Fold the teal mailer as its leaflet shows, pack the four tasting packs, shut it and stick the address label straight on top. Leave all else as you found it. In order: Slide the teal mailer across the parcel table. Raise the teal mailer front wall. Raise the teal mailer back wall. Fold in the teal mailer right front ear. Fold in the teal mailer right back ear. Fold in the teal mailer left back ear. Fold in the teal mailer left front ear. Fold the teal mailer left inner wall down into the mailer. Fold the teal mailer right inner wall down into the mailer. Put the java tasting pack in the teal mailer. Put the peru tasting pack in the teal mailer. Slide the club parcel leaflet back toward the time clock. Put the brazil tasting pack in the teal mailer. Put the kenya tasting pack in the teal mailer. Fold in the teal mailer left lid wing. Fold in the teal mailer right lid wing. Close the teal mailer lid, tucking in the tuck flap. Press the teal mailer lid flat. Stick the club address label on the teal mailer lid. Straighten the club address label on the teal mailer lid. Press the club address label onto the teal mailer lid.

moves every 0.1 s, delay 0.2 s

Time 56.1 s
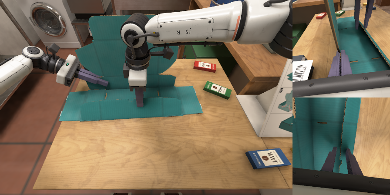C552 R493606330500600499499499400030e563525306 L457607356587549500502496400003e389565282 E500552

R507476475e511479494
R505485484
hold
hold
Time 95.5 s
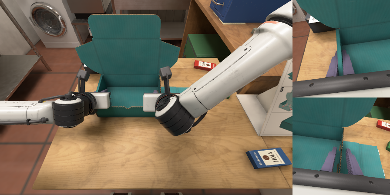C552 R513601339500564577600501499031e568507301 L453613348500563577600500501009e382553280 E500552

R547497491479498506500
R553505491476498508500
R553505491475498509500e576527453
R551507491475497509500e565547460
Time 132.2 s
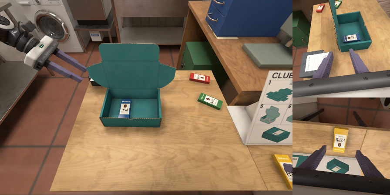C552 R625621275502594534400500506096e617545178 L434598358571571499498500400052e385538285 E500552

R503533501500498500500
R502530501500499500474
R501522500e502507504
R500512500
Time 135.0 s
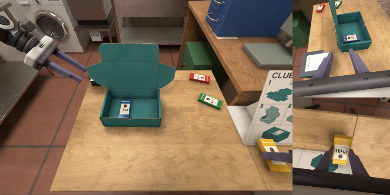C552 R609627288502594534400500504048e627548192 L434598358571571499498500400052e385538285 E500552

R453504536501499501500
R453503545
R456500552
R461496553 L500502503
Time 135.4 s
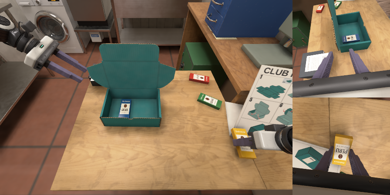C552 R588629300501595530400500505049e638541226 L434597359571571499498500400052e385538286 E500552

R465490547 L501501502
R463485535
R454481525e469488557
R451479523
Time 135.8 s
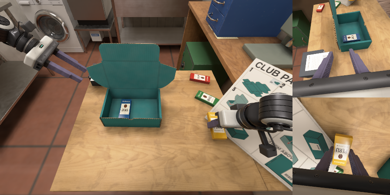C552 R568626317501594534400500503048e632537258 L434598358570571499498500400052e384538285 E500552

R452479523
R451481522
R449485520e457490539
R448489517e454492535
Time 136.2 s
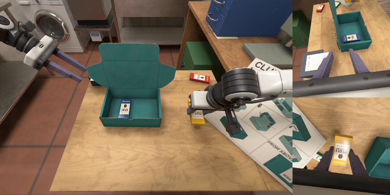C552 R547617327501594534400500503048e617532281 L434598358570571499498500400052e385538285 E500552

R446493515e452497531 L500500500
R445497513e450501527
R444497513e447502523
R444497513e448503518
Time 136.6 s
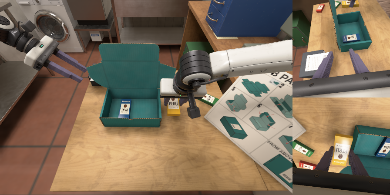C552 R523613334501594534400500503048e597529297 L434598358570571499498500400052e385538285 E500552

R445498513e449503513
R449498511
R468498507
hold
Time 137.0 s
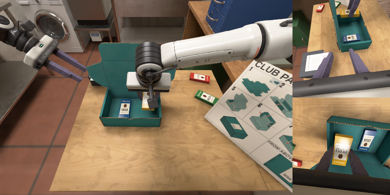C552 R499611340501594534400500503048e573529306 L434597358570571499498500400052e385538285 E500552

R501500501501499501500
R501500501
R500503501
R500522500
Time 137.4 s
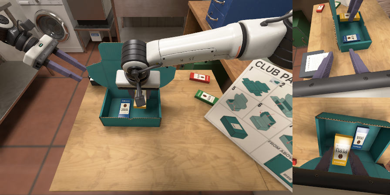C552 R493611341500594535400499503048e565530307 L434597358571571499498500400052e384538285 E500552

R501542500
R501550500500500500500
R500547500
R500533500
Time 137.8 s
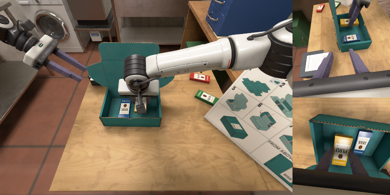C552 R494623341501594534400500503048e564536307 L434597358571571499498500400052e385538285 E500552

R500518500500500500516
R500507500
hold
hold
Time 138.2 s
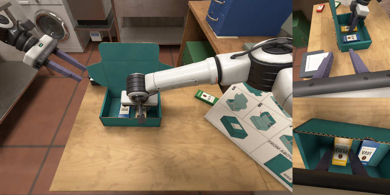C552 R494635341501594534400500503048e562544307 L434597358571571499498500400052e384538285 E500552

hold
hold
hold
R500475496
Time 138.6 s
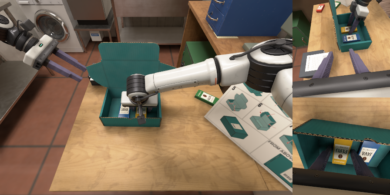C552 R494636341501594534400500503064e562545307 L434597358571571499498500400052e385538285 E500552

R500451491500500500492e508468502
R505444490
R511449491499499500500
R524458492497496502500
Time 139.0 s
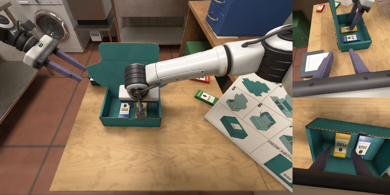C552 R494622338500594534400499503064e564539307 L434597358571571499498500400052e385538285 E500552

R538465493496493504500
R546469494496492505500
R548471495496492505500
R548471495496492505500e561490468
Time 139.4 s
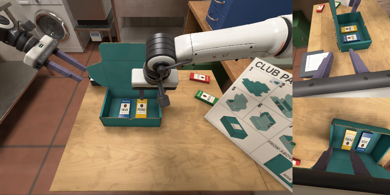C552 R506605335494595531400495495056e580528304 L434597358571571499498500400052e385538285 E500552

R549471495496492506500
R550472498496492506500
R549473501496491505500
R548473506497491505500
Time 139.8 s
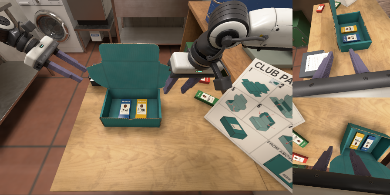C552 R527592333482595525402485484056e606525291 L434598358571571499498500400052e385538285 E500552

R549473509497492506500
R549473510497492506500
R549473510498492506500
R548473510499492506500
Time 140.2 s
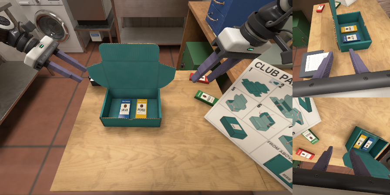C552 R549580336470594518407476472056e622527275 L434598358571571499498500400052e385538285 E500552

R548473510499492506500
R548475510498492506500e502496495
R549479511498492506500
R550489511499492506500
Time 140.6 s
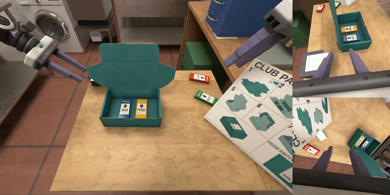C552 R570568340459590511414466461056e627528267 L434598358571571499498500400052e385538285 E500552

R550501510500493506500
R548509509500493506500
R545512509500494505500
R532510507500496503500
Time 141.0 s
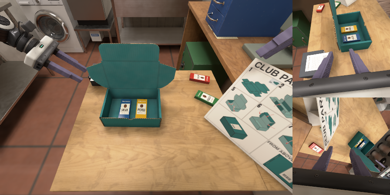C552 R592564345448585505424456452056e626528269 L434598358571571499498500400052e385538285 E500552

R514505503
hold
hold
R499502500499499499496
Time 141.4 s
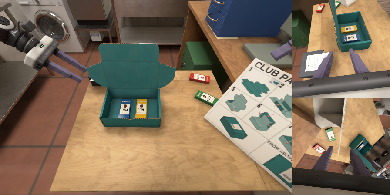C552 R603567347444583502429453449056e623529274 L434598358571571499498500400052e385538285 E500552

R498509499497498498500
R495515498495497496500
R494518497494496495500
R494518496493496495488
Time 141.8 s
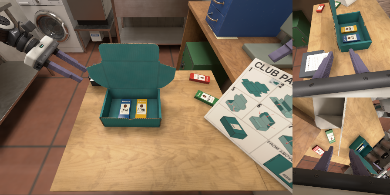C552 R602570346446584498428453449052e622529276 L434598358571571499498500400052e385538285 E500552

R493519496493496495500
R492518495494496496500
R492518495495496496500
R493517495495497496500
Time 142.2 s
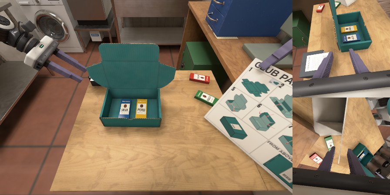C552 R599578345453587487428453449040e618530280 L434598358571571499498500400052e385538285 E500552

R495510497497498497500
R498503499499499499500
hold
R501500500500500500460
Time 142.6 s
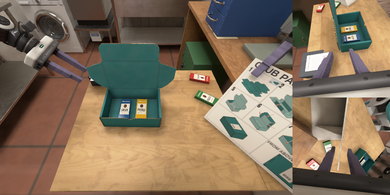C552 R597584343458588480428453448040e617532282 L434598358571571499498500400052e385538285 E500552

hold
hold
hold
hold
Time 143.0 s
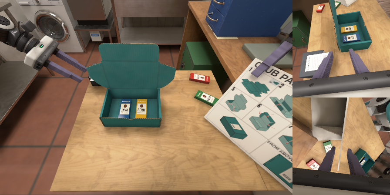C552 R597584343458588479428453448028e616532282 L434598358571571499498500400052e385538285 E500552

R501501501
hold
hold
hold
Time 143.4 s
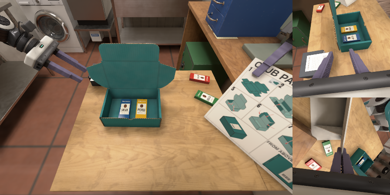C552 R597583343456587479429452448003e616532283 L434598358571571499498500400052e385538285 E500552

hold
R500501500500499498500
R500500498500496498500
R499500495500493498500
R499501493500490499500
R500501492500489499500
R500501492500488498500
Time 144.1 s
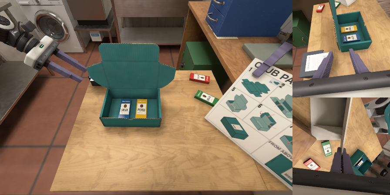C552 R596583342457588477432452444003e616532283 L434598358571571499498500400052e385538285 E500552

R501500491500487498500
R501501491500487498500e498495502
R502501491500487499500
R503500491501487498500
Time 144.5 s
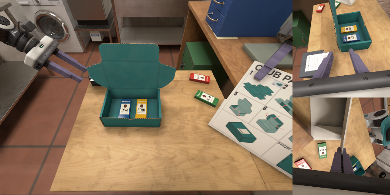C552 R596583338462587470443452433003e615532284 L434598358571571499498500400052e385538285 E500552

R504500492501486498500
R506501492500486499500e498492500
R506501493500487499500e498487500
R507500494501487498500e499489499
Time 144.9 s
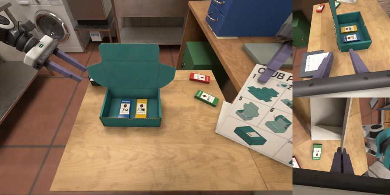C552 R597583334469588463458452423003e615530284 L434597358571571499498500400052e385538285 E500552

R508500494501486498500e499492499
R509501495501487499500e499492499
R510501496501487499500e499492498
R510500497501487499500e498492499
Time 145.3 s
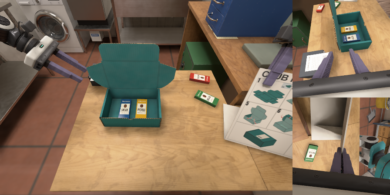C552 R600583331478587457475452416003e614526285 L434598358571571499498500400052e385538285 E500552

R509500497502488499500
R509500498501490499500
R509501498501492499500
R507501499501494499500
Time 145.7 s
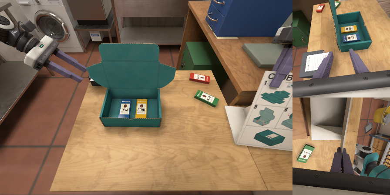C552 R604583329486587454491452413003e613523285 L434598358571571499498500400052e385538285 E500552

R505500500501496499500
hold
hold
R500500500501500499537
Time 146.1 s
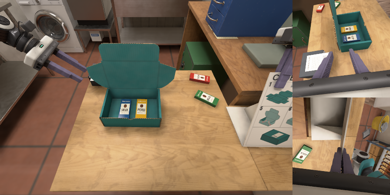C552 R607583328490587452499452412003e612523285 L434598358571571499498500400052e385538285 E500552

hold
hold
hold
hold
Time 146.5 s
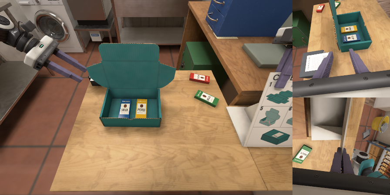C552 R607583328490587452499452412003e612523285 L434598358571571499498500400052e385538285 E500552

hold
R498500501501499499500
R486500501501497495500e497492501
R473499501500495490500
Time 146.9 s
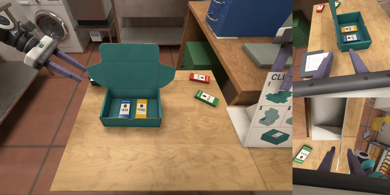C552 R607583328491588453499453412040e613523285 L434598358571571499498500400052e385538285 E500552

R462497501500494488500e485487510
R457497502500494489500e478484514
R455498501500496493500e477487514
R457502503501499496540e479494513
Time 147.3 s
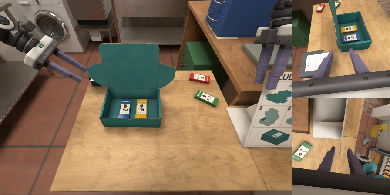C552 R594582329508588454499453412040e609519287 L434598358571571499498500400052e385538285 E500552

R469519514506507494540
R481536527511515492540
R488544533513518491540
R490544534515519491540
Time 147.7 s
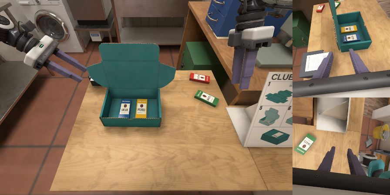C552 R578587333515589458490459409044e600516293 L434598358571571499498500400052e385538285 E500552

R495544534516519492520
R501544535516519493500
R505545535516520494500
R507542533515518494500
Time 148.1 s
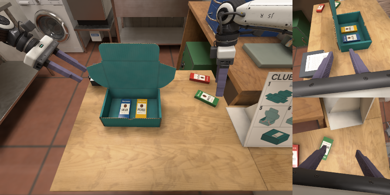C552 R574607348518595473460482410096e593523299 L434598358571571499498500400052e385538285 E500552

R506526521510511496500
hold
hold
R501500500
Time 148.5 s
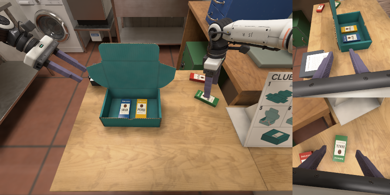C552 R576621358520597485441500419096e588532302 L434598358571571499498500400052e385538285 E500552

hold
hold
R501514500500499500488
R501528499500499500480e496513502
R500534499500499500500e493515503
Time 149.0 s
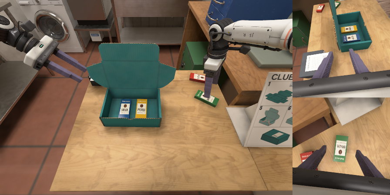C552 R576621358520597485441500419096e588531302 L434598358571571499498500400052e385538285 E500552

R500532500501499500484
R500523500
R500513500
R500505500
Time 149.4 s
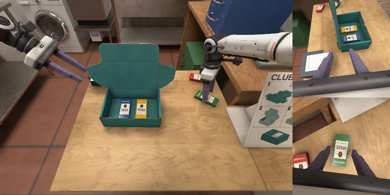C552 R576633358520597486442500419070e586538303 L434598358571571499498500400052e385538285 E500552

hold
hold
R500500500500500500471
R500500500
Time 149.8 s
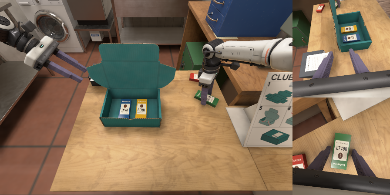C552 R577638358520597486442501418070e585540303 L434598358571571499498500400052e385538285 E500552

hold
hold
hold
hold
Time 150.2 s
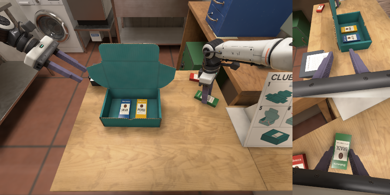C552 R577638358520597486442501418048e585540303 L434598358571571499498500400052e385538285 E500552

R500500500500500500491
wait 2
R498480496
R495462490500499500500
R489464477500496501500
R482477463499493500500
R476485458499492500500
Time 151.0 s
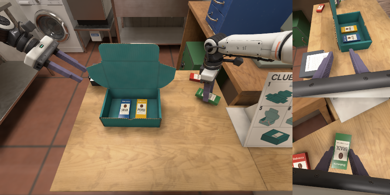C552 R575630356520597487443501418048e589534301 L434598358571571499498500400052e385538285 E500552

R472488459498492500500
R464489465498492500500
R456489474499492500500e484486505
R451489479499492500500
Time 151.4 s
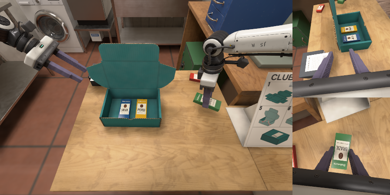C552 R566622339522597490453501412048e597524297 L434598358571571499498500400052e385538285 E500552

R449490482499492500500
R449491486499492501500
R448492492500492501500
R447494499500491500500
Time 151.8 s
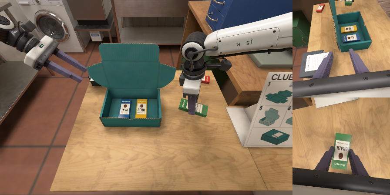C552 R545617329524597492464501407048e587519300 L434598358571571499498500400052e385538285 E500552

R446496504500491500500
R446497508500492501500
R446497509500492501500e451504503
R446497509501491501500e449505500
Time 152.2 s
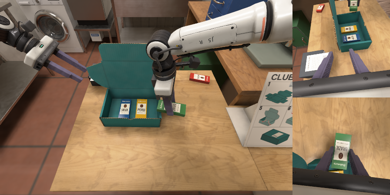C552 R522614328524597494477500403048e569520305 L434598358571571499498500400052e385538285 E500552

R445496509501491500500
R446496508501491500500
R450497508501492501500
R469499506501495501500
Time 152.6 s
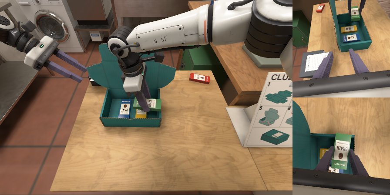C552 R498612332525597497490499401048e546524305 L434598358570571499498500400052e385538285 E500552

R490500503
hold
hold
hold
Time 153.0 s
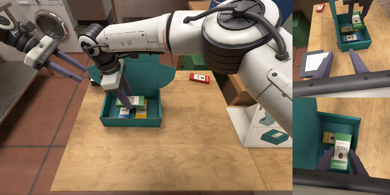C552 R483612334525597499497500400048e532528302 L434598358571571499498500400052e385538285 E500552

hold
Re500503501
Re505512503
Re507518504
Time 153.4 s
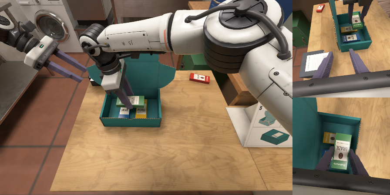C552 R484612334524597500497500400048e533528302 L434598358571571499498500400052e385538285 E500552

R500500500e506519503
Re504519502
R500503500
R500518500e499522499 Le499500500
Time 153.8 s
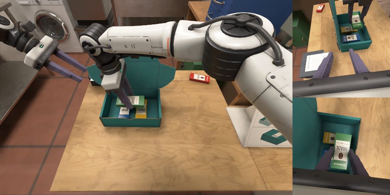C552 R484612334524597500497500400048e535534303 L434598358571571499498500400052e385538285 E500552

R500533500
R500541499
R499539500
R499528500
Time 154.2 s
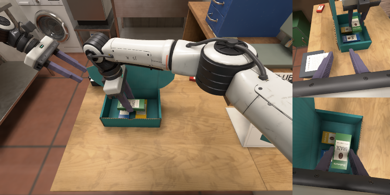C552 R484620334524597499497500400048e535544303 L434598358571571499498500400052e385539285 E500552

R500516500500500500516
R500507500
hold
hold
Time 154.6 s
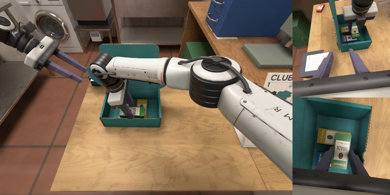C552 R484632334525597499497500400048e532551301 L434598358571571499498500400052e385539285 E500552

hold
hold
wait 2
R497475501
R496452500500500500540
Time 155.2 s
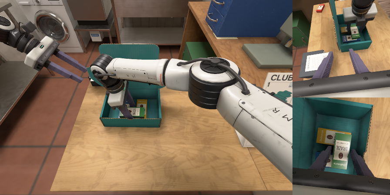C552 R484633334525597499497500400064e532551301 L434598358571571499498500400052e385539285 E500552

R506452497500497500540
R520465494500494499540
R538479492500491498540
R551489489500487497532
